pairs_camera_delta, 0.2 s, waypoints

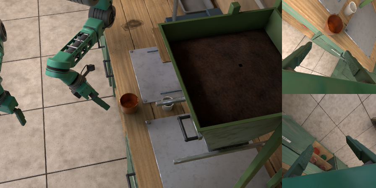R -514 95 1223, -1 59 81, -96 -24 15, 104. L -168 26 1293, 55 50 67, 50 44 -74, 104. Base. Camera 1177, 1 -59 -81

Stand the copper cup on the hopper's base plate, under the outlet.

R: position x=+0 y=+0 z=+0 | L: position x=+20 y=-5 z=+15 rotation rx=+9.3 ry=+18.6 rz=+0.9 | base forward=+0 left=+0 turn_left=+0.0
